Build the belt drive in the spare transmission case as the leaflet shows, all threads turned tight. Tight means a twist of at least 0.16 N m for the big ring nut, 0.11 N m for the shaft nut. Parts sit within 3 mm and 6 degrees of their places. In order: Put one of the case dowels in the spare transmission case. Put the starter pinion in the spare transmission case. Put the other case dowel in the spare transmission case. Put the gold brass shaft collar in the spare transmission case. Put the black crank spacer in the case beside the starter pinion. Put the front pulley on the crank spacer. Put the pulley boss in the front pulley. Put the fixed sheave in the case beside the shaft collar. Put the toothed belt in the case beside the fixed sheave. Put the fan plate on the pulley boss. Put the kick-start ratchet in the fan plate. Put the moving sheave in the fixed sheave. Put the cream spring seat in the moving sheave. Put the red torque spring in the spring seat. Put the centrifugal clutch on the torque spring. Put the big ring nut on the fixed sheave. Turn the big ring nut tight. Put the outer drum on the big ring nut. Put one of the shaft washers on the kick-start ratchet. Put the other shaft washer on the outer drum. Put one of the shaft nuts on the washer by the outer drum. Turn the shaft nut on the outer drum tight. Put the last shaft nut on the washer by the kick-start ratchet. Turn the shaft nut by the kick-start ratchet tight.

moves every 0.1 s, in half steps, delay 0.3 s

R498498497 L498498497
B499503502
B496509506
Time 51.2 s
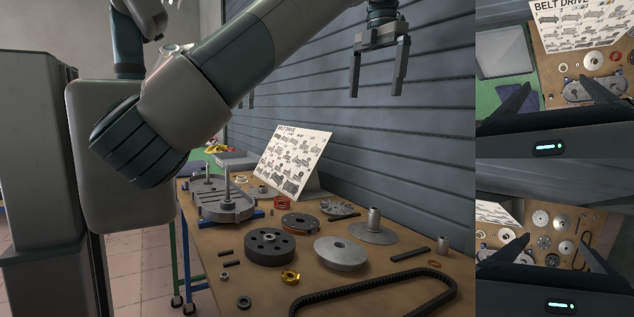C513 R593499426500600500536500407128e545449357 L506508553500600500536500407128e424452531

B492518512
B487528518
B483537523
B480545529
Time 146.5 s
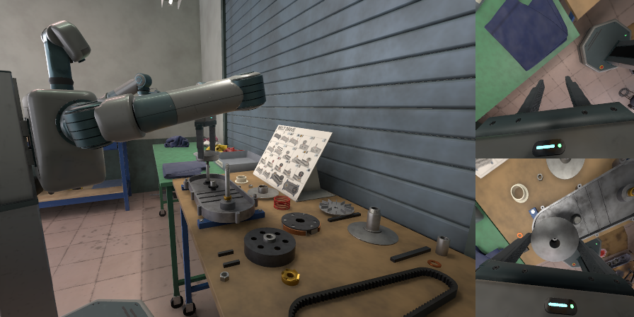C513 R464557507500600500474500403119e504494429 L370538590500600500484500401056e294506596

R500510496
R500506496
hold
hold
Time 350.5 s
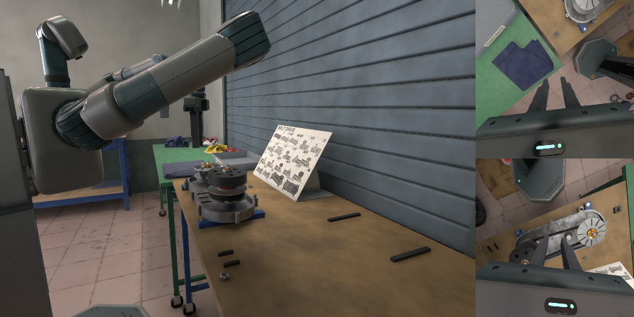C513 R461541470500600500516500599031e501469393 L405519561500600500484500401031e327473583

hold
hold
R503476489500496500500
R510458475500490500500 L500500496
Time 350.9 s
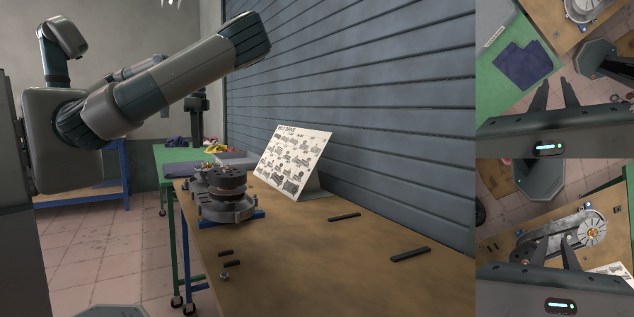C513 R461541470500600500516500599031e501469392 L405519560500600500484500401031e327473583

R526470442500474500500
R542500408500456500500
R554526385500442500500
R560538376500438500500e506582384
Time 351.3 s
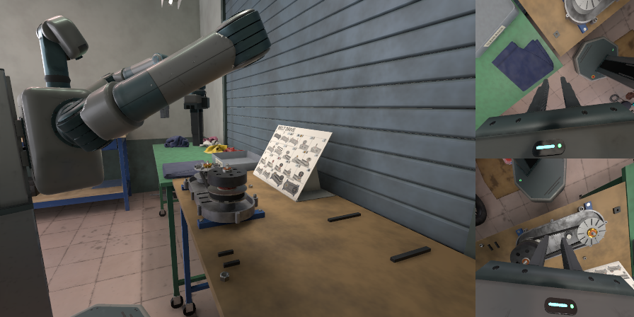C513 R461539469500600500515500599031e501468390 L405519561500600500484500401031e327473583

R559542375500436500500e495582384
R556542377500436500500
R552542374499436498500
R549542374499436498500
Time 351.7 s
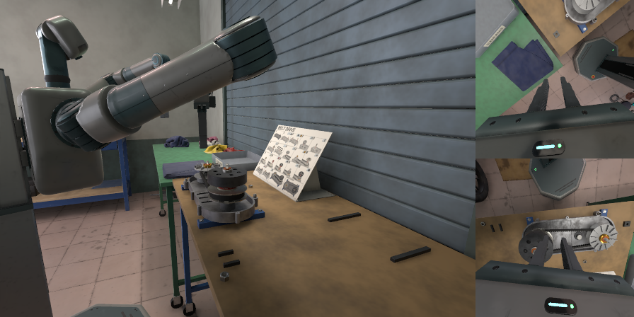C513 R469539455500600500489500599031e502480371 L405519561500600500484500401031e327473583

R545542370499436498500
R541542367497436499500
R537542365497434499500
R531542366499434498500
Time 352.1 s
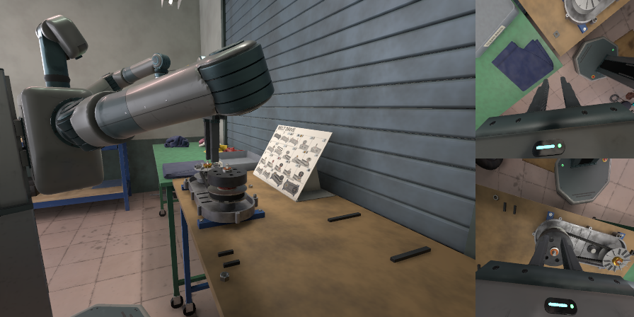C513 R478546434500600501453499588031e497496346 L405519561500600500484500401031e327473583

R525544365499434498500e415584411
R523544364499434498500e411586419
R518544365500434500500e404574427
R515544364498434501500e396546430
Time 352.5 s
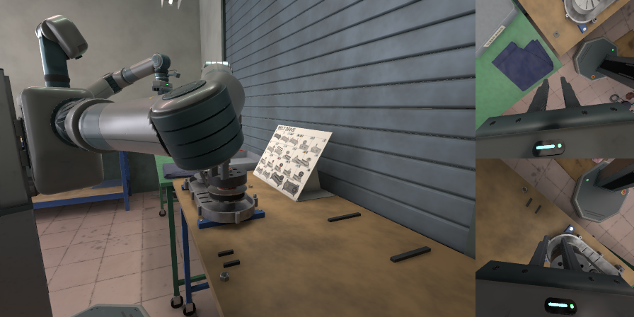C513 R485553411500600500423500564031e483513325 L405519561500600500484500401031e327473583

R514546365497434499500e386514429
R514552370499436498500e382488434
R512574389499448498500e394464445
R510594417499462498500e417448460
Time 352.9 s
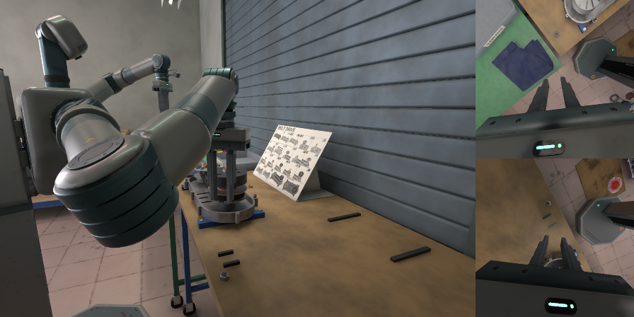C513 R489560389500600501405499530031e463529309 L405519561500600500484500401031e327473583

R506598449e454456479
R504588476
R502566492
R501544497
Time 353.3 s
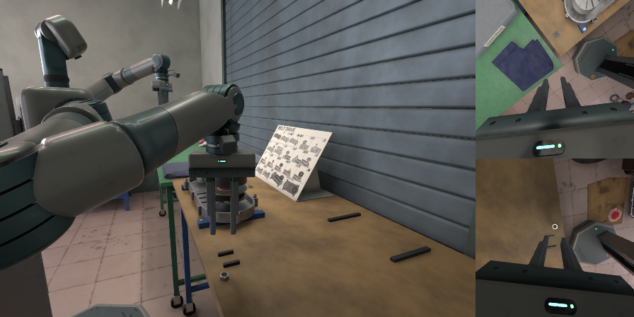C513 R491573367499600501400499493031e441526298 L405519560500600500484500401031e327473583

R501526497
R498516497
R501510497
R501506497
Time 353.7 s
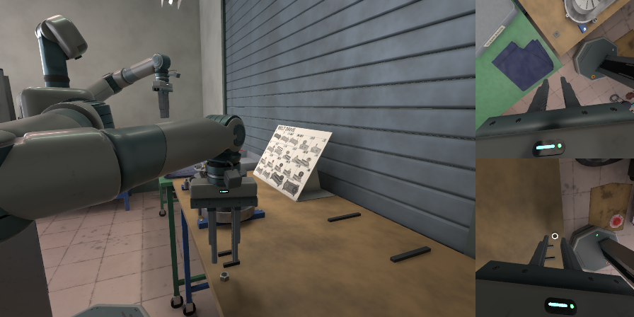C513 R491585364500600500401500489031e437523296 L405519561500600500484500401031e327473583

hold
hold
R498522497500502500500
R498540497
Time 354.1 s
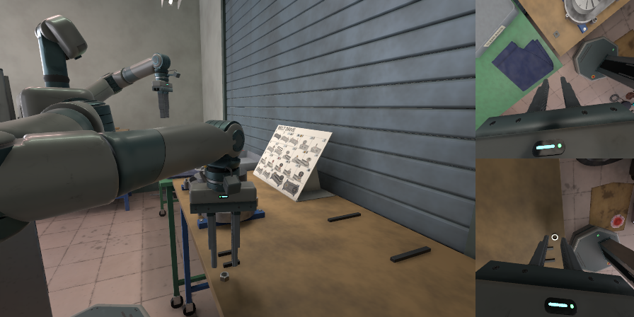C513 R491587364500600500401500490031e437523296 L405519561500600500484500401031e327473583

R499546498500504500500e520504506
R501538497
R502524499
R501516497500502500500
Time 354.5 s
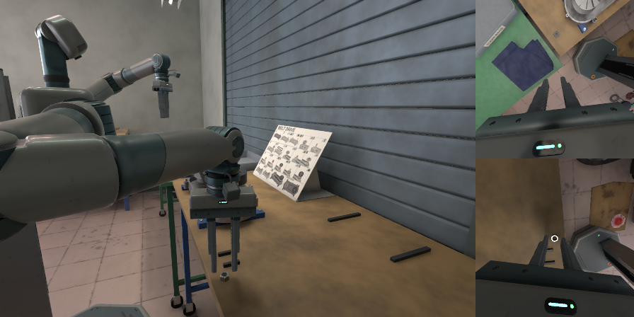C513 R491590364500600500400500490031e437523296 L405519561500600500484500401031e327473583

hold
hold
hold
R501504497500500500468
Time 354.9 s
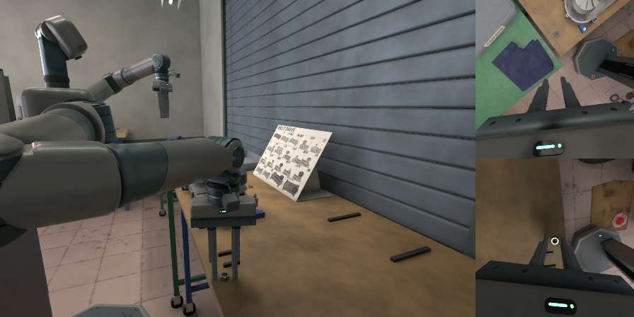C513 R491595364500600500400500492031e437523296 L405519561500600500484500401031e327473583

hold
hold
hold
hold
hold
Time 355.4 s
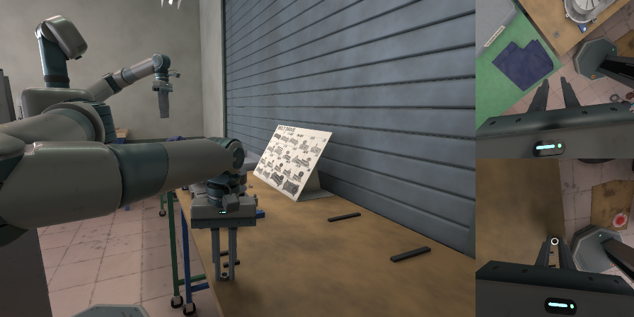C513 R491595364500600500400500492018e437523296 L405519561500600500484500401031e327473583

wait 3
R499504498
hold
hold
R499476498
R499448503500496500500
R501424528500480500500e546494514
R499418557500458500500e578492527
R498420585500440500500e608488542
R498426600501428502500e625482555
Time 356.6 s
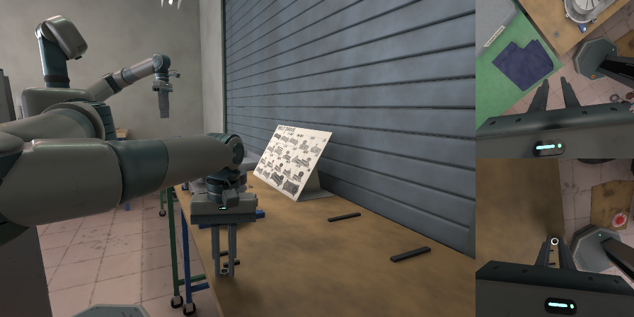C513 R491593364500600500400500492018e437523296 L405519561500600500484500401031e327473583

R496430608501424502500e639478570
R496432608501422502500
R494434609501422502500
R497432610501422502500
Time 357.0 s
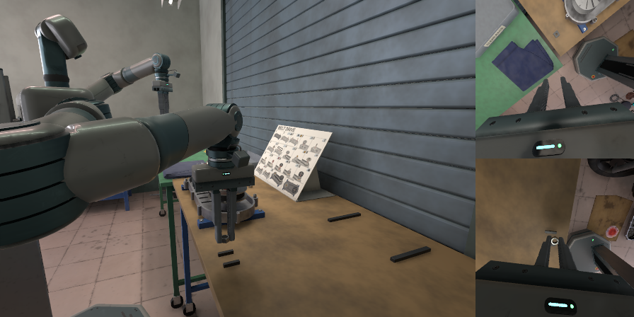C513 R491578377501600500407500462018e450522301 L405519561500600500484500401031e327473583

R498434611500422500500
R496434613500422500500
R495434611500422500500
R495432611501422502500e607446636
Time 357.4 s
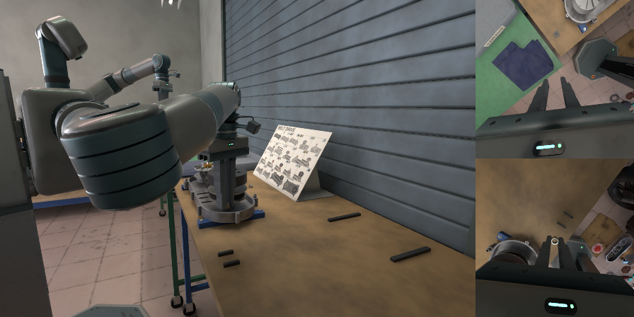C513 R490567394500600500430500428018e471517314 L405519561500600500484500401031e327474583

R497432610503422501500
R497432610503422501500
R497438607502422499500
R496448601500426500500
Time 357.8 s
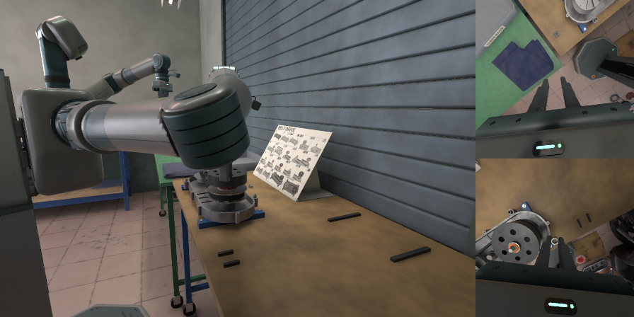C513 R490555414500600499470499405018e490511333 L405519561500600500484500401031e327473583

R496484575500446500500
R497520544500468500500
R499538517
R501536502
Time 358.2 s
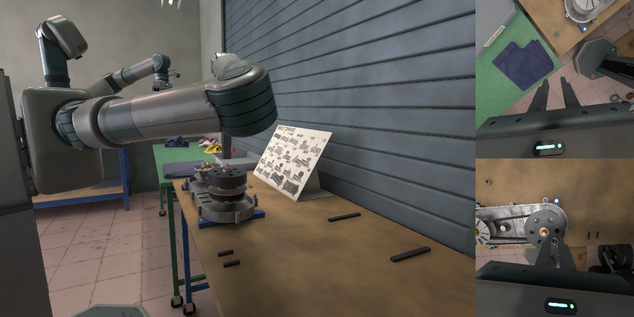C513 R489543435500600500522500402018e501502353 L405519561500600500484500401031e327473583

R501526497
R501518497
hold
hold
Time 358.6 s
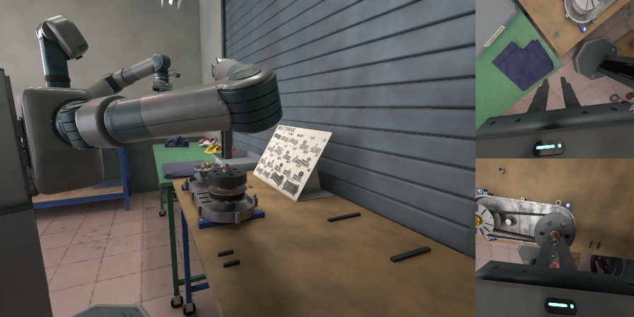C513 R489546442500600499536499407018e504503359 L405519560500600500484500401031e327473583

hold
hold
hold
hold
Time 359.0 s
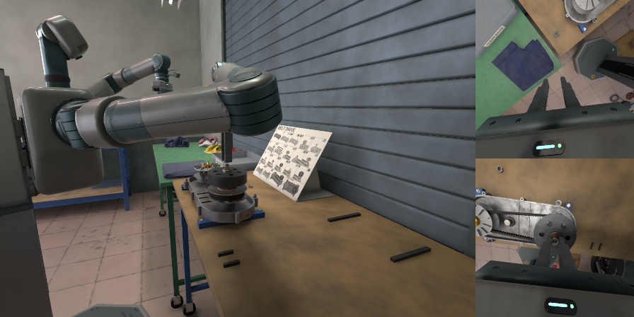C513 R489549442500600500535500406018e504504359 L405519561500600500484500401031e327473583

R500498496
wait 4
R501504497
R501508497
R501514497
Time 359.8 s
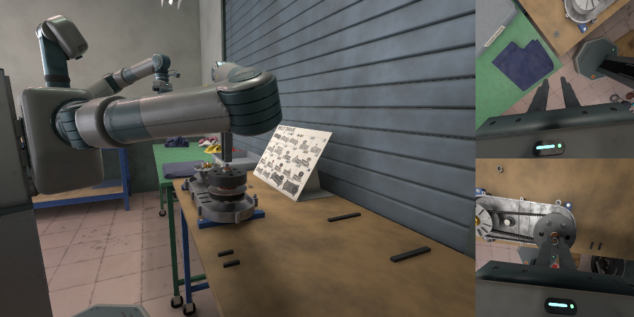C513 R489548442500600500535500406018e504504359 L405519561500600500484500401031e327473583

R500516496
R500516496
R500514496
R501512497
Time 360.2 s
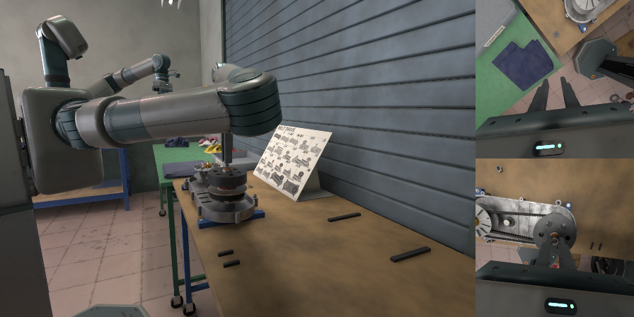C513 R489549442500600499535499406018e504504359 L405519561500600500484500401031e327473583

R501508497
hold
hold
R501504497500544500500e507490519
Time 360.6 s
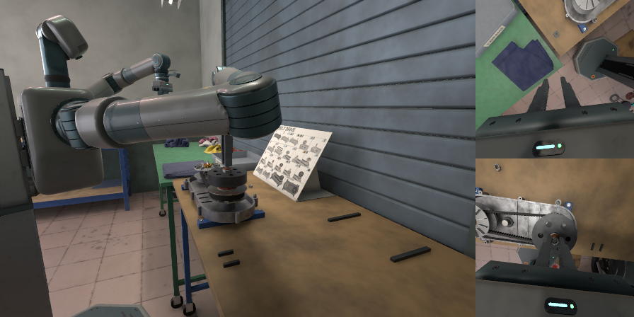C513 R489552441500600500535500406018e504505358 L405519561500600500484500401031e327473583

R501504497500590500500
R501504497500624500500
R501504497500634500500
R501504497500638500500e507490515
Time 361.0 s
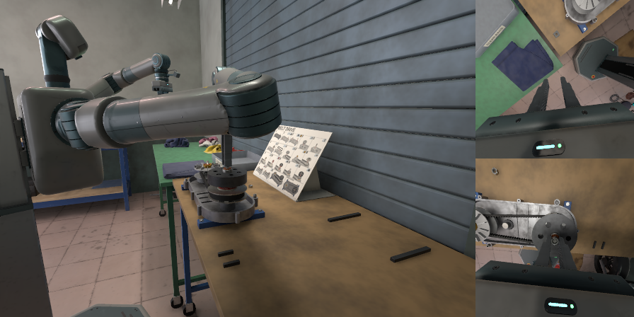C513 R489552442500600500523500403018e504505358 L405519561500600500484500401031e327473583

R501504497500638500500
R501504497500638500500
R501504497500638500500
R501504497500638500500e506488517
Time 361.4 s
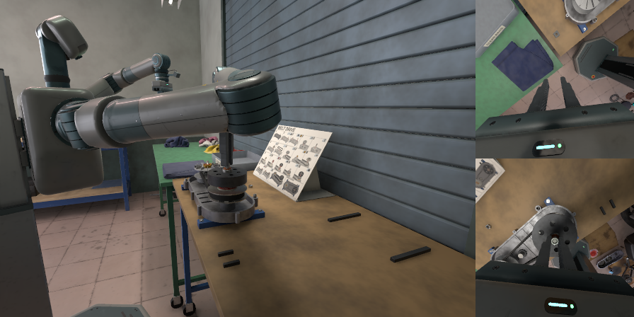C513 R489552442500600500448500415018e504504358 L405519561500600500484500401031e327473583

R500504496500640500500
R500504496500640500500
R500504496500638500500
R500504496500638500500e505484520
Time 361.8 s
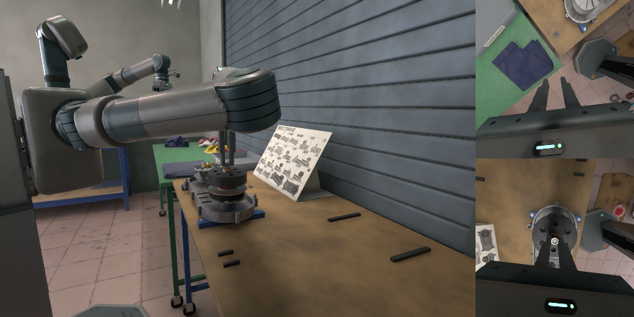C513 R489552442500600500402500480018e503503357 L405519561500600500484500401031e327473583

R500504496500638500500
R500504496500638500500
R500502496500638500500
R500502496500638500500
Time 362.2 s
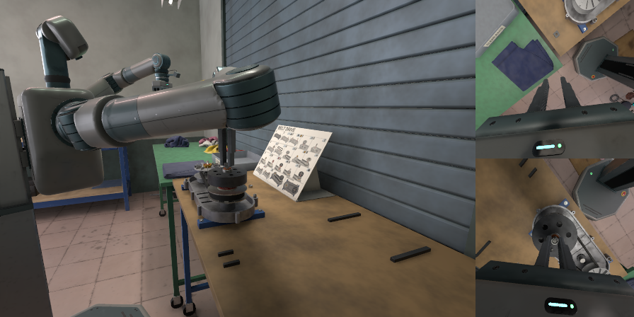C513 R489552442500600500418500558018e503501357 L405519561500600500484500401031e327473583

R500502496500638500500e506486522
R500500496500638500500
R500500496500638500500
R498500497500638500500e506484522
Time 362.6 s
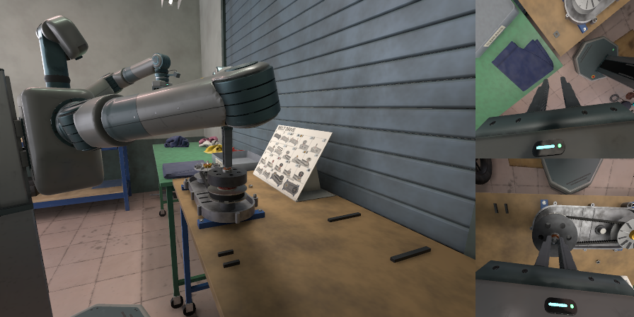C513 R489552442500600500486500599018e502500356 L405519561500600500484500401031e327473583

R498500497500630500500
R498498497500592500500
hold
hold
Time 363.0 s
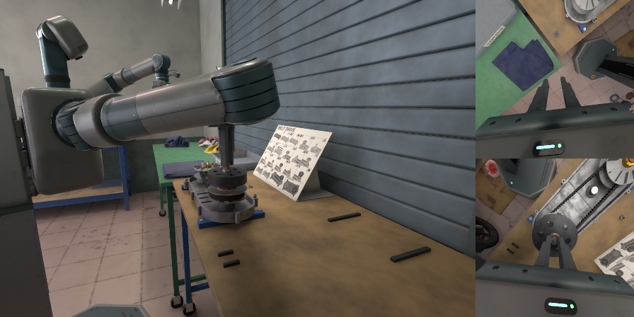C513 R489552441500600500555500584018e502499356 L405519561500600500484500401031e327473583

R499498498501504502500
hold
hold
R498500497500500500500
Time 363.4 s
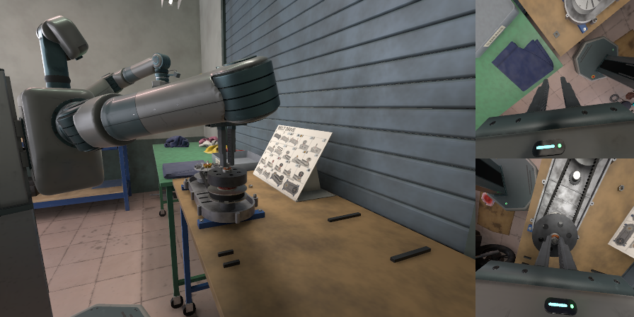C513 R489552441500600500583500555018e502498356 L405519561500600500484500401031e327473583

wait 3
R498500497500500500510
hold
hold
R501502497
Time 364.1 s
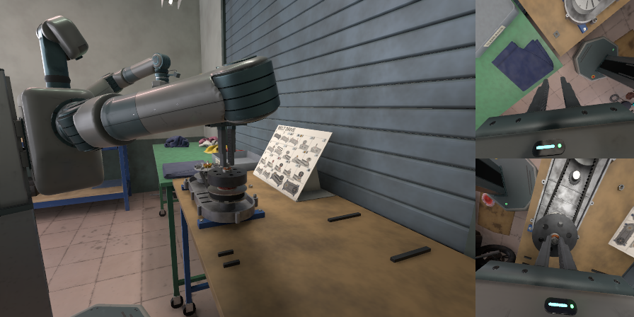C513 R489552441500600500584500555018e502498356 L405519561500600500484500401031e327473583

R502502496501484502500
R502502496501442502500
R501500497500402500500
R499500498500376500500
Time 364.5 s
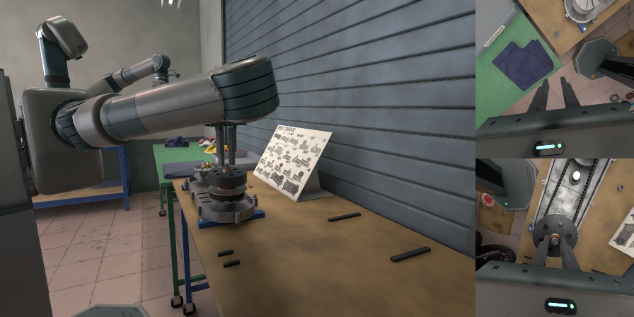C513 R489552442500600500583500555028e502498356 L405519561500600500484500401031e327473583

R499500498500368500500e511500526
R501500497500366500500
R500500496500364500500
R500502496500364500500e510502520
